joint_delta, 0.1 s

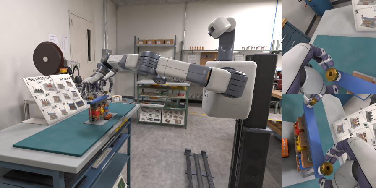R joints 85 16 -54 43 78 -77 -30, 746 -121 1029, 0 -1 -100, 62 79 0, 37, tips 15 21 124, 23 73 126, 6 73 125, -10 41 66, -21 39 60. L joints 102 1 -104 41 72 -87 86, 749 91 1031, 0 0 -100, -68 -73 0, 37, tips 15 -20 124, 24 -73 126, 6 -72 126, -10 -40 66, -21 -39 59. Torso joints 648. Base. Camera 277 977 1223, 20 -96 -18, -98 -21 2

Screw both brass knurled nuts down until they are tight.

R502499498498497496512472t500511501i500490500m500491500r500500500l501500500 L500501500503500501491472t500489501i500510500m500510500r500500501l500500500 B500500500
